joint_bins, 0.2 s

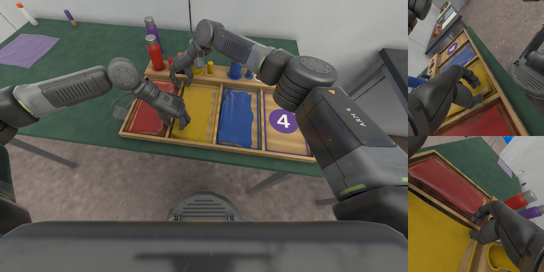R joints 85 2 -84 46 104 -58 -45, 592 87 848, 0 0 -100, 15 99 0, 20, tips 15 29 124, 24 64 126, 6 65 125, -10 40 66, -22 39 59. L joints 78 49 -84 110 103 -60 -45, 390 100 849, 0 0 -100, 15 99 0, 20, tips 15 -29 124, 23 -64 125, 6 -64 125, -10 -40 66, -21 -39 60. Torso joints 244. Base. Head 0 57. Camera 103 2 1313, 47 0 -89, 0 -100 0

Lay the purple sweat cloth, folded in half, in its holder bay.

131 124 130 124 128 125 129 53 128 128 128 128 128 128 128 128 128 128 128 128 128 128 128 130 132 131 129 132 124 126 53 128 128 128 128 128 128 128 128 128 128 128 128 128 128 128 128 128 128 128 128 128
